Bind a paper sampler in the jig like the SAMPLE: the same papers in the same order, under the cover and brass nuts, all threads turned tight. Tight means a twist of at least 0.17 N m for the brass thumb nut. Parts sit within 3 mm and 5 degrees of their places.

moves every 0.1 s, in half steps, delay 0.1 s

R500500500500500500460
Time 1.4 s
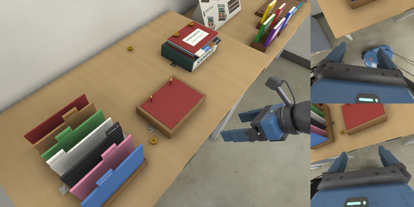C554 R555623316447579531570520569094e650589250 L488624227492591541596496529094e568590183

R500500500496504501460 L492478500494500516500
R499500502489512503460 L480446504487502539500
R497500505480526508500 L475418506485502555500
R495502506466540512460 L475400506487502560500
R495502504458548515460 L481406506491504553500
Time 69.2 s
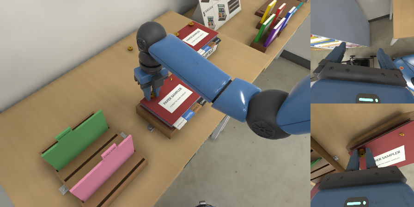C554 R497636353500600500588500548022e557583300 L452597192436576510569551551094e560588175

R500502500500598500500
R500502500500604500500
R500502500500606500500
R500502500500606500500
R500502500500606500500
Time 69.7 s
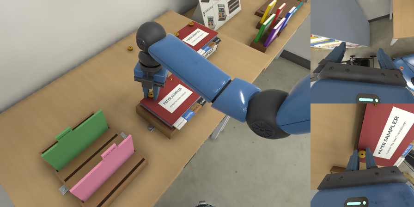C554 R497636353500600500592500461022e557583300 L452597192436576510569551551094e560588175

R500502500501608502500
R500502500501608502500
R500502500500606500500
R500502500500606500500
R500502500500606500500
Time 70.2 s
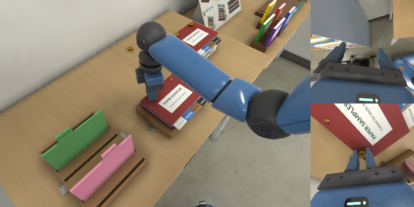C554 R497636353500600500516500401022e557583300 L452597192436576510569551551094e560588175

R500502500500606500500
R500502500500606500500
R500502500501606502500
R500502500501606502500
R500502500500606500500
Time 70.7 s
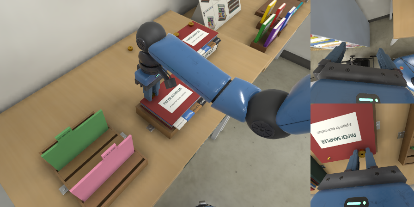C554 R497636353500600500425500434022e557583300 L452597192436576510569551551094e560588175

R500502500500606500500
R500502500500606500500
R500502500500606500500
R500502500501606502500
R500502500501606502500
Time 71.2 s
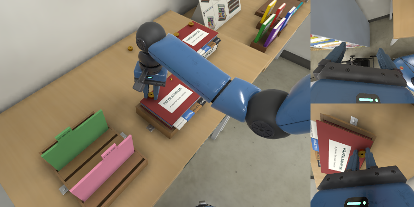C554 R497636353500600500404500528022e557583300 L452597192436576510569551551094e560588175

R500502500500606500500
R500502500500606500500
R500502500501606502500
R500502500501606502500
R500502500500602500500
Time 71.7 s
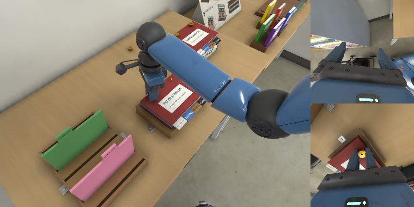C554 R497636353500600500473500596022e557583300 L452597192436576510569551551094e560588175

R500502500500588500500
R500500500500568500500
R500500500500538500500
hold
hold
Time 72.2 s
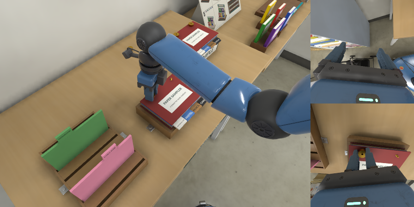C554 R497636353500600500542500591022e557583300 L452597192436576510569551551094e560588175

R500502500500500500513
hold
hold
hold
hold
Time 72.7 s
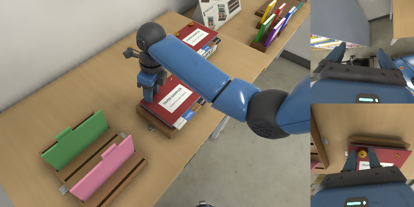C554 R497636353500600500543500590035e557583300 L452597192436576510569551551094e560588175

hold
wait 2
R500500500500494500500
R500502500500472500500
R500500500500446500500
R502500499500418500500
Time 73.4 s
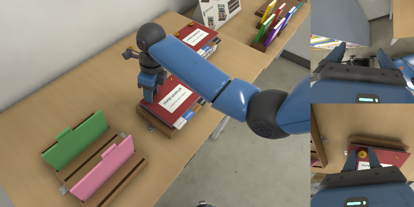C554 R497636353500600500534500594035e557583300 L452597192436576510569551551094e560588175

R502500499500400500500
R500500500500394500500
R500498500500392500500
R500498500499392498500
R500500500499392498500
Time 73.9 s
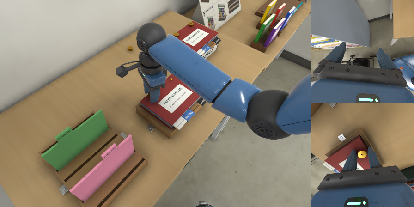C554 R497636353500600500446500584035e558583300 L452597192436576510569551551094e560588175

R500500500498390501500
R500500500498390501500
R500498500500392500500
R500498500500392500500
R500500500500392500500
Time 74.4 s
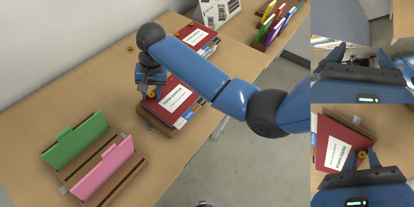C554 R497636353500600500400500496035e557583300 L452597192436576510569551551094e560588175

R500500500500392500500
R500500500500392500500
R500500500500392500500
R500500500500390500500
R502498499500390500500
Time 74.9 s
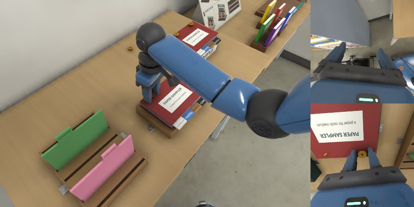C554 R497636353500600500453500412035e557583300 L452597192436576510569551551094e560588175

R502498499500392500500
R500500500500392500500
R500500500500392500500
R500500500500392500500
R500500500500392500500
